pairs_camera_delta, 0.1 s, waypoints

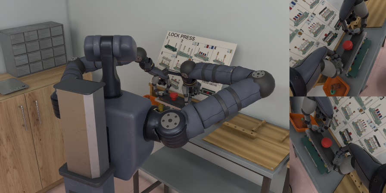R 196 23 1461, 1 91 42, 28 -40 87, 22, tips 15 28 124, 23 65 125, 6 65 125, -10 40 63, -21 40 57. L 82 -22 1564, 2 91 42, -98 11 -19, 22, tips 15 -27 124, 24 -64 126, 6 -64 125, -10 -40 65, -21 -39 59. Base. Camera 1561, -1 -91 -42

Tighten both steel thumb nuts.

R: position x=+0 y=-1 z=+0 rotation rx=+0.2 ry=+0.4 rz=+0.1 grip=-14 thumb thumb_x=+1 thumb_y=+11 thumb_z=-3 index index_x=-1 index_y=-6 index_z=-2 middle middle_x=+0 middle_y=-5 middle_z=-1 ring ring_x=+0 ring_y=+0 ring_z=-3 little little_x=+0 little_y=+0 little_z=-2 | L: position x=+0 y=+0 z=+0 rotation rx=-0.4 ry=-0.6 rz=-0.1 grip=-15 thumb thumb_x=+1 thumb_y=-12 thumb_z=-4 index index_x=-1 index_y=+6 index_z=-2 middle middle_x=+0 middle_y=+5 middle_z=-2 ring ring_x=+0 ring_y=+0 ring_z=-3 little little_x=+0 little_y=+0 little_z=-2 | base forward=+0 left=+0 turn_left=+0.0
